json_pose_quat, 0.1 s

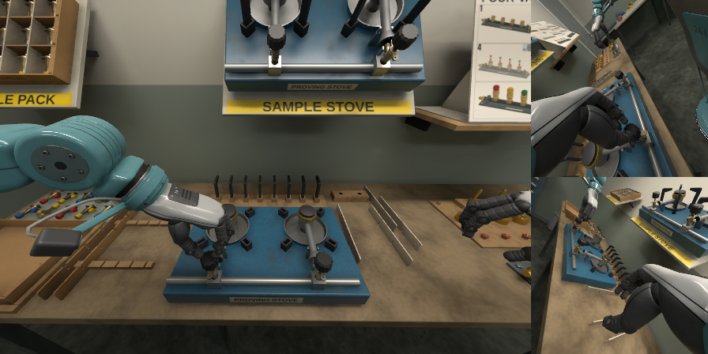R 406 -386 183, 18 20 -96, 64 72 27, 45, tips 15 17 124, 22 76 125, 4 77 125. L 405 102 161, 0 1 -100, -26 97 0, 14, tips 15 -31 125, 22 -59 126, 4 -61 125. Base. Head 0 33. Camera 212 0 439, 84 0 -54, 0 -100 0
{"right": {"position": [0.406, -0.386, 0.183], "rotation": [0.049, 0.354, 0.926, 0.125], "gripper": 0.045, "thumb": [0.015, 0.017, 0.124], "index": [0.022, 0.076, 0.125], "middle": [0.004, 0.077, 0.125]}, "left": {"position": [0.405, 0.102, 0.161], "rotation": [0.002, -0.129, 0.992, 0.003], "gripper": 0.014, "thumb": [0.015, -0.031, 0.125], "index": [0.022, -0.059, 0.126], "middle": [0.004, -0.061, 0.125]}, "base": [0.000, 0.000, 0.000], "head": [0.000, 0.571]}

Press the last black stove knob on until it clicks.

{"right": {"thumb": [0.015, 0.016, 0.124], "middle": [0.004, 0.078, 0.125]}, "left": {"position": [0.405, 0.102, 0.155], "gripper": 0.004, "thumb": [0.015, -0.036, 0.125], "index": [0.022, -0.052, 0.126], "middle": [0.004, -0.056, 0.125]}, "head": [-0.002, 0.572]}
